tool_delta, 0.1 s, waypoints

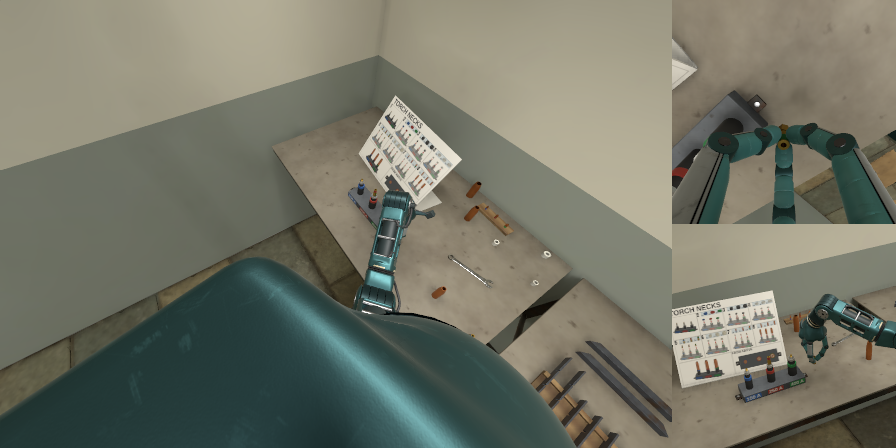R 203 718 420, 1 100 0, -63 0 -78, 7, tips 0 -12 152, 10 6 152, -10 6 152. Base. Camera 817, 0 85 53, 100 0 0

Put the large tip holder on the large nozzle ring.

R468467454499500499493t500505497i494495496m506495496 B500500500
